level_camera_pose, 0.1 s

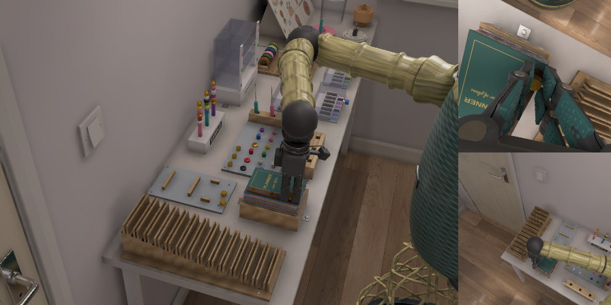R 172 969 1016, 0 100 -1, -19 -1 -98, 13. Base. Camera 1091, 1 64 77, 100 -1 0
R543742504500600499481499402013 B500500500

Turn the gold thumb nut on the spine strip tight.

R543742504501600499442499419000
